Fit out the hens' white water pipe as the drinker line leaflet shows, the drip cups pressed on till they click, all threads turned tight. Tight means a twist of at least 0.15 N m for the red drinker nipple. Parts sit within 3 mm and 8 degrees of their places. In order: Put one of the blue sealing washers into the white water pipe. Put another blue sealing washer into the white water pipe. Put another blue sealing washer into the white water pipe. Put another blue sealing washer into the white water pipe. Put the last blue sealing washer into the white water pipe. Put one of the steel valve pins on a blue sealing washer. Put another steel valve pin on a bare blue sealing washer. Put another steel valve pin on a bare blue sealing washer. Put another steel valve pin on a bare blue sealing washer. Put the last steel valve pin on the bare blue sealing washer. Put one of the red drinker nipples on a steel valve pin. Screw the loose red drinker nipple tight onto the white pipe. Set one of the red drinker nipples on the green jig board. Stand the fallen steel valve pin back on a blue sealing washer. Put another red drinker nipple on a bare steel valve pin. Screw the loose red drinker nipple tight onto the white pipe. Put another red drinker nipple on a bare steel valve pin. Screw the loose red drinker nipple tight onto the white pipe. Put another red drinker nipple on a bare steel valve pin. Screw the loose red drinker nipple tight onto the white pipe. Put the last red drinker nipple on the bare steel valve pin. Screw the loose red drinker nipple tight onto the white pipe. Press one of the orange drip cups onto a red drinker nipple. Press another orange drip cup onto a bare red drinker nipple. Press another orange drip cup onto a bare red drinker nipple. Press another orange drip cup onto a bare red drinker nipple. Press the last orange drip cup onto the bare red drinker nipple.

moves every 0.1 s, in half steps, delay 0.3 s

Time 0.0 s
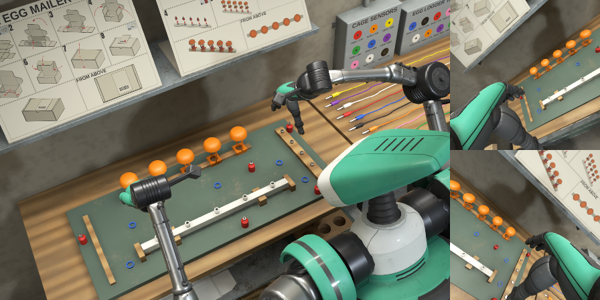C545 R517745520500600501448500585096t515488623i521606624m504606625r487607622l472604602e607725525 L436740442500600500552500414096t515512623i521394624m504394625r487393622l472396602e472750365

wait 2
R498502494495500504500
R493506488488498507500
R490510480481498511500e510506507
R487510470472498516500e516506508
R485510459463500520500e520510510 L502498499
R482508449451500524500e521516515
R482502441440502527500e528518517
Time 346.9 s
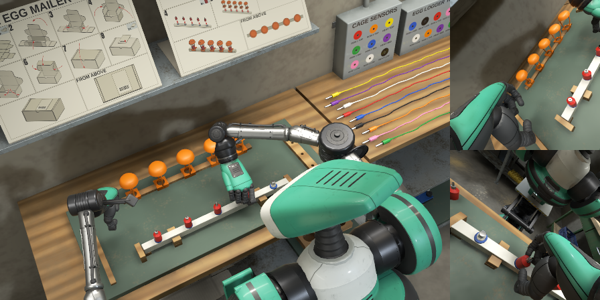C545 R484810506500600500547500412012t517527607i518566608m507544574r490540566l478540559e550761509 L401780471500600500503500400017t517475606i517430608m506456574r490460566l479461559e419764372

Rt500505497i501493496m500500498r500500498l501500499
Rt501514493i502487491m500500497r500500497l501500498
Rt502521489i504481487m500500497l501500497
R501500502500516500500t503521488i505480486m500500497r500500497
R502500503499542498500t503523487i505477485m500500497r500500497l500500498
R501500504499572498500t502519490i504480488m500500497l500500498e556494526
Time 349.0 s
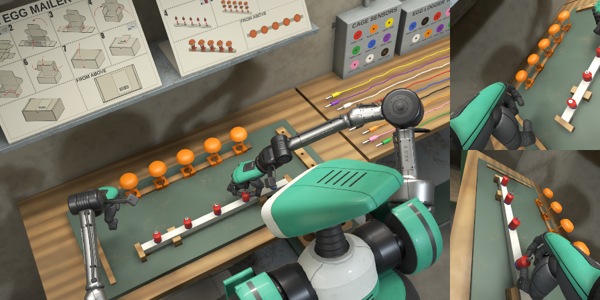C545 R486810508500600499403500523007t515531607i518562609m507545562r490542556l478542551e586724501 L401780471500600500503500400017t517475606i517430608m506456574r490460566l479461559e419764372

R497502492499608498500e449522515
R497502492499616498500e438546541
R497502492500620497500e429570555
R495502494500620497500e423586557
R496502495499618498500e420594547
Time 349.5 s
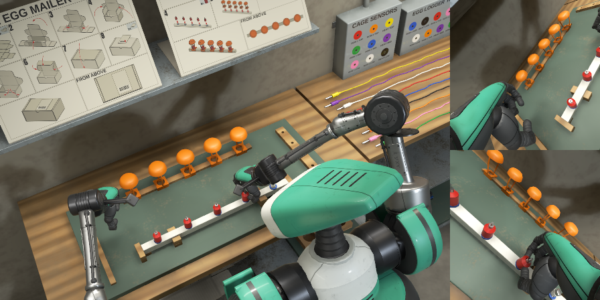C545 R487810507500600499448501585007t514532607i518562609m507545562r490543556l478542551e572714488 L401780471500600500503500400017t517475606i517430608m506456574r490460566l479461559e419764372

R496502495499618498500
R496502495498616497500e427564502
R496502495498602497500t509526482e446570510
R498502497499580498500e467576522
R497502500499546498500
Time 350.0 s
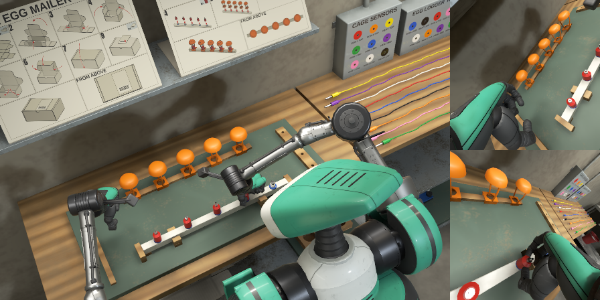C545 R486810507499600500547501588007t513532607i518562609m507545562r490543556l478542551e554733499 L401780471500600500503500400017t517475606i517430608m506456574r490460566l479461559e419764372

R498502501499520498500
R498502501i506474481
hold
hold
Rt510524486i506476484
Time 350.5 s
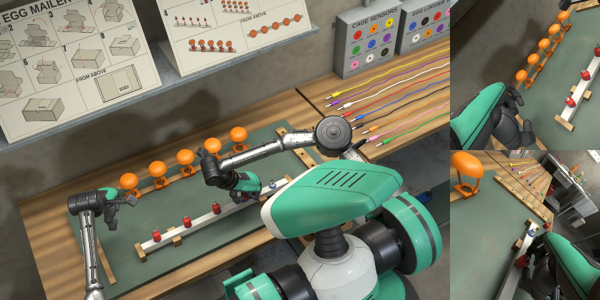C545 R486810506500600500588500548006t513533606i518561608m507545562r490543556l478542551e546745501 L401780470500600500503500400017t517475606i517430608m506456574r490460566l479461559e419764372

Rt504511494i502488494
Rt500499500i500499500
Ri500501500
Rt500498500i500502500
Rt501497500i500503499
Rt501495500i500504499
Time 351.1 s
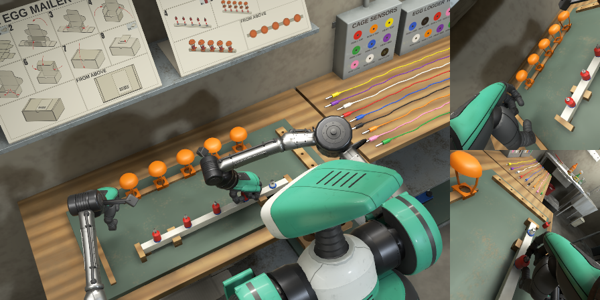C545 R486810506500600500588500548006t512532607i518561608m507545562r490543556l478542551e546745501 L401780471500600500503500400017t517475606i517430608m506456574r490460566l479461559e419764372

Rt502493500i499506500m500499505r500498504l500498504
Rt503495500i499504500m500498507r500499503l500499503
Rt503498500m500498508r500498507l501498506
R500500500500498500500m500500506r500499504
R502496499500482500500t502501500m499501505r500500504l500500503e508484497
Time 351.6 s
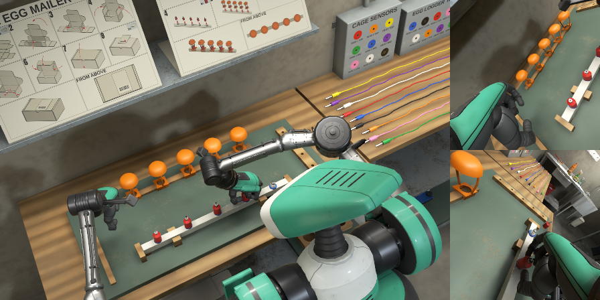C545 R486810506500600500588500547015t514525607i517568608m507544565r490542558l478540553e545745501 L401780471500600500503500400017t517475606i517430608m506456574r490460566l479461559e419764372

R502492499501460502500r500500502l500500502e518466494
R503492500501436502500m500500502r500500502l500500502e530462500
R501496502501418502500e544468509
R501500502501408502500r500499501
R501502502500404500500r500499501
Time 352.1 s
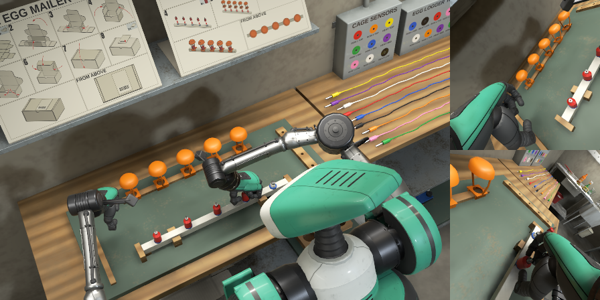C545 R486809506499600500577500563016t517525607i517569608m506544574r490541564l478539558e547742501 L401780471500600500503500400017t517475606i517430608m506456574r490460566l479461559e419764372

R501500502502414499500r500499501
R503504500501430502500
R502506499501456502500
hold
hold
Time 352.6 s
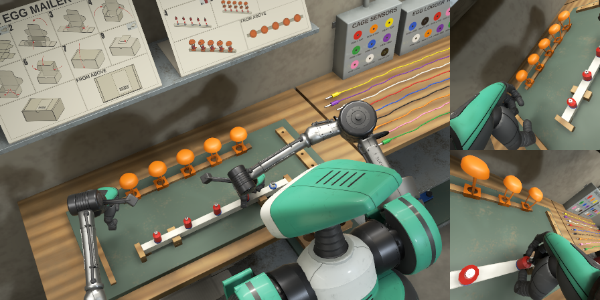C545 R486810507500600500511500599016t517525607i517569608m506543574r490540566l478539559e561737505 L401780471500600500503500400017t517475606i517430608m506456574r490460566l479461559e419764372

hold
Rt500501500i500499500
Rt500505500i500495500
hold
Ri500495500
Ri500497500
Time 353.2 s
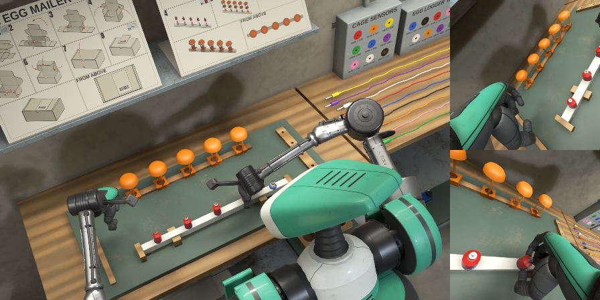C545 R486810506500600500497500600015t517526607i517568608m506543574r490540566l478539559e565738508 L401780471500600500503500400017t517475606i517430608m506456574r490460566l479461559e419764372

Rt500500499i500498499
Rt501509495i502488494m500500498r500500499l501500499
Rt502519489i504480487m500500497r500500497l501500497
Rt503524486i505476484m500500497
R499500498500532500500t502520489i504480487m500500497r500500497
R499500498499576498500t502522488i504477486m500500497r500500497l500500498
R499500498499576498500t504520489i504479487m500500497l500500498
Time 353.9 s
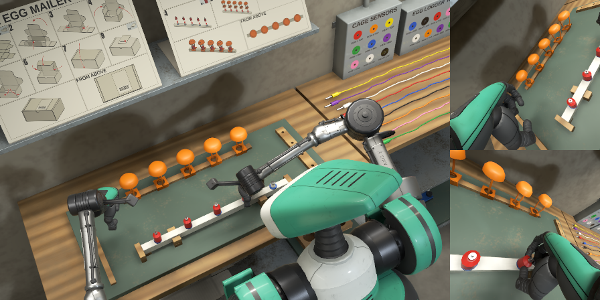C545 R486811507500600500498500600007t518531606i518563607m507543572r490540564l479539557e565738507 L401780471500600500503500400017t517475606i517430608m506456574r490460566l479461559e419764372

R499500498500540500500t506522488i503477486m500500497r500500497l500501498
R502502499500510500500t509524485i505475483m500500497r500500497l501501498
Rt509526484i506474482m500500497l500501498
R500502500499502498500t509526483m500500497r500501498l500501498
R500502500499528498500
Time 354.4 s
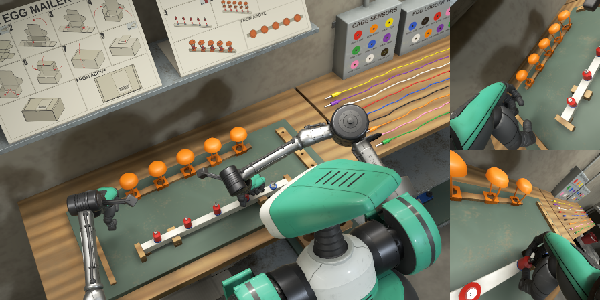C545 R486810506499600500538500592007t513531606i519563608m507544567r490540560l479540554e556740505 L401780471500600500503500400017t517475606i517430608m506456574r490460566l479461559e419764372

R500502500500560500500m500501498l500501498e461510484
R500502500500560500500r499501499
hold
hold
Rt511526483r500502499
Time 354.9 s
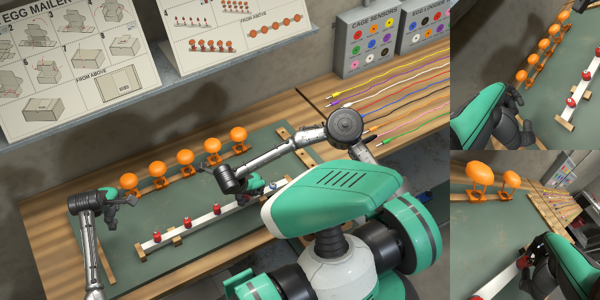C545 R486810506500600500560500580006t512532606i518562608m507544563r491541557l478541551e552741504 L401780471500600500503500400017t517475606i517430608m506456574r490460566l479461559e419764372

Rt511525486i505477484r500501499
Rt505512494i502488494
Rt500499500i500499500r500499501
Ri500501500
R498502501500502500500t500498500i500502500
Rt501497500i500503500
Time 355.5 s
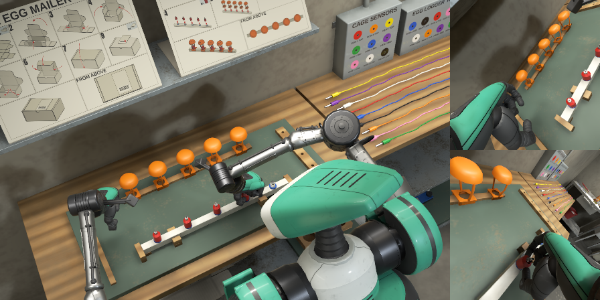C545 R486810506499600500565500576006t511532607i518562608m507545563r490542556l478542551e550741503 L401780471500600500503500400017t517475606i517430608m506456574r490460566l479461559e419764372

Rt500495500i499504500
Rt503493500i499506500m500499505r500499502l501498502
Rt504496500i499504500m500500506r500499506l500498505
Rt505498500m500500506
Rm500500506
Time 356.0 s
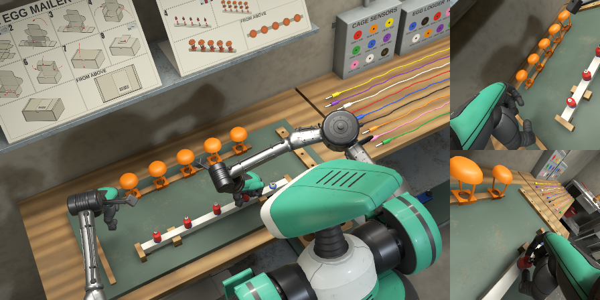C545 R486810506499600500566500575013t511527606i517566608m507545563r490541557l478542551e550742503 L401780471500600500503500400017t517475606i517430608m506456574r490460566l479461559e419764372

R500482500m500499505r500500502l500500503
R502460499t501500500r500500502e504476489
R520442503500486500500r500500502e533448488
R546436508500464500500m500500501r500500502l501500502e572440499
R572452514500438500500r500500502e614454520
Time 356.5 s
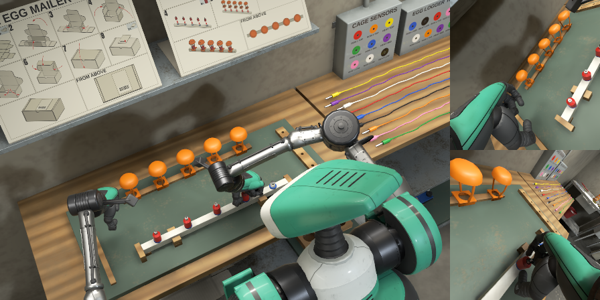C545 R486808506500600500566500575017t516524606i517570608m507543573r490540563l478540557e550741502 L401780471500600500503500400017t517475606i517430608m506456574r490460566l479461559e419764372

R588482517500418500500e644480533
R589506519501406502500e664514540
R585514517501402502500e674538533
R584516515502400499500e681556515
R581514515502402499500e684570493
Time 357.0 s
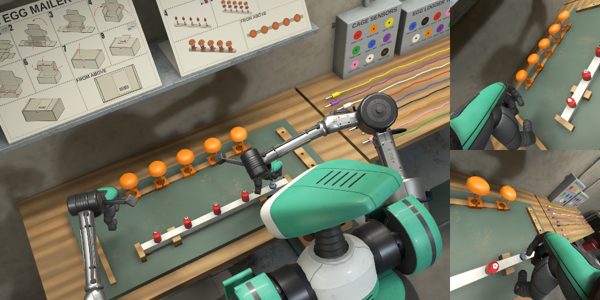C545 R501798510500600500524500597017t517524606i517570608m507543574r490540566l479539559e572730505 L401780471500600500503500400017t517475606i517430608m506456574r490460566l479461559e419764372

R581518515500404500500e680590471
R579516516501404502500
R579516516501408502500
R579518516501414502500
R573520518503424500500
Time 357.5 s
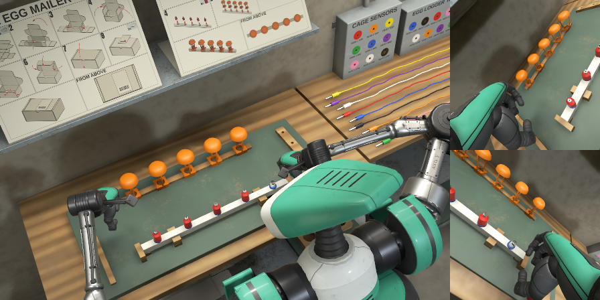C545 R521803514500600499440501580017t517524606i517570608m507543574r490540566l479540559e617746507 L401780471500600500503500400017t517475606i517430608m506456574r490460566l479461559e419764372

R558524514503440500500
R540524510501458502500
R521514505500478500500
hold
hold
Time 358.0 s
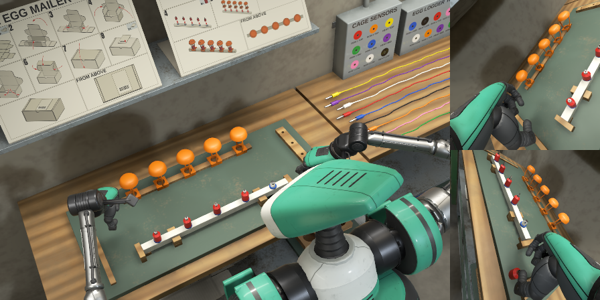C545 R539808517499600500404499527017t517524606i517570608m507543574r490540566l479540559e643768491 L401780471500600500503500400017t517475606i517430608m506456574r490460566l479461559e419764372

R502514503t500501500
R508530507
R506542505
R502542503500500497500
R500534500
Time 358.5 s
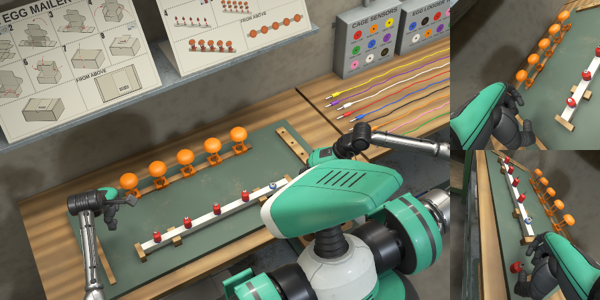C545 R541811518500600500402500521017t517524606i517570608m507543574r490540566l479540559e645770489 L401780471500600500503500400017t517475606i517430608m506456574r490460566l479461559e419764372

R500522500
hold
R500502500
hold
hold
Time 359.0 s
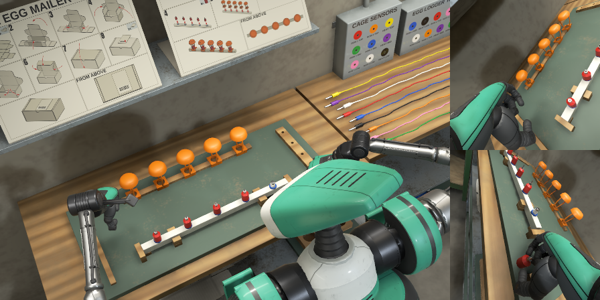C545 R541819519501600500402501521017t517525606i517570608m507543574r490540566l479540559e645771489 L401780471500600500503500400017t517475606i517430608m506456574r490460566l479461559e419764372

Rt501504500i501494500
hold
Ri501494500
Rt500502500i500494500
Rt500502500i501494500
Rt499499499i500498498
Rt500503498i501497497m500500498r500500498l500500499
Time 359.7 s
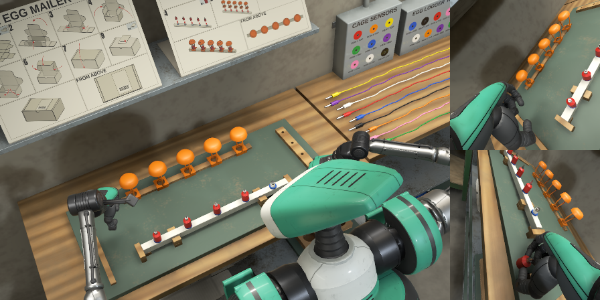C545 R541820519501600500402501521010t518528607i518564608m507543574r490540566l479540559e645771489 L401780471500600500503500400017t517475606i517430608m506456574r490460566l479461559e419764372

Rt501507497i501494496m500500497r500500497l500500497
R499490498t501507497m500500497
R496476498t501508497i502491496m500500497r500500497
R483462498501480502500i502490496m500500497r500500497l501501498
R468456497501446502500m500500497l501501498
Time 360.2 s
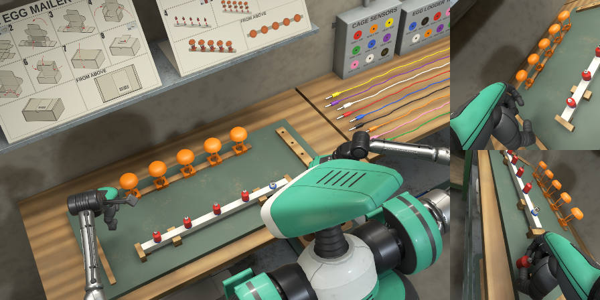C545 R541820519501600500402501521008t517529606i518562607m507543572r490540564l479540558e645771489 L401780471500600500503500400017t517475606i517430608m506456574r490460566l479461559e419764372

R455458496500420500500m500500497r500500497l501501498e442448560 Le501500502
R449466495500410500500t500508496i501489495m500500497l500500498e427442566
R452472496501408502500m500500497r500501497l500500498
R454478495501408502500m500500497l500500498
R454480495501408502500i502489494r500501498
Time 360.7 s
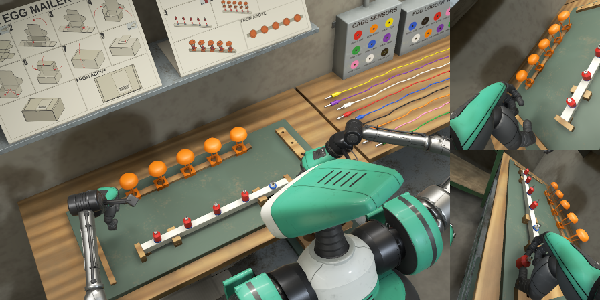C545 R535811518501600500401501489007t518530607i518562609m507543568r490540560l479541554e639765497 L401780471500600500503500400017t517475606i517430608m506456574r490460566l479461559e419764372

R454482495500408500500e388478553
R454484495500408500500m500501499r499501499l500501499e381480544
R454486495501408502500e382484533
R454486492501408502500e376492524
R452486493503408500500m500501499r500501499e374494514
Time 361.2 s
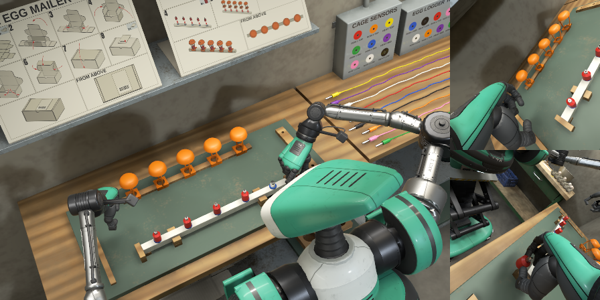C545 R523805517501600500440500420007t518530607i518562609m507543564r490541557l479541552e614756512 L401780471500600500503500400017t517475606i517430608m506456574r490460566l479461559e419764372

R450488493503410500500e375494503
R445492493503410500500e374494491
R450500493500416500500e391500484
R461512494500432500500
R475518496502456499500
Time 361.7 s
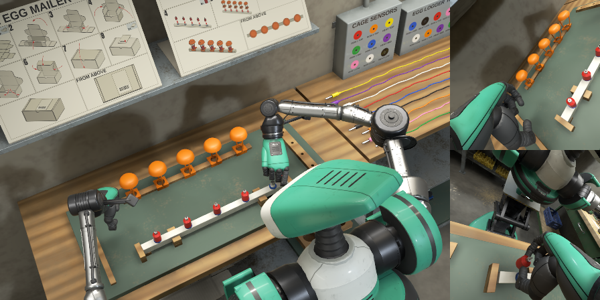C545 R511802515500600500518500402008t518530607i518562609m507545563r490542556l478542551e582754517 L401780471500600500503500400017t517475606i517430608m506456574r490460566l479461559e419764372

R490510500503480500500
hold
hold
R500498500500500500500
hold
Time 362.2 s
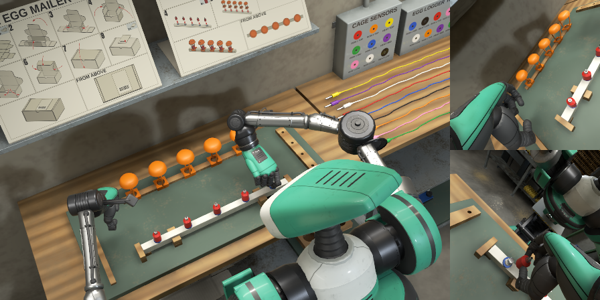C545 R502804514500600500564500423008t518530607i518562609m507545562r490543556l478542551e563755514 L401780471500600500503500400017t517475606i517430608m506456574r490460566l479461559e419764372

hold
R508504504508500491500e496490495
R514506509516500485500e488478491
R514506509516500485500e490476490
R510508507512500489500e492486493
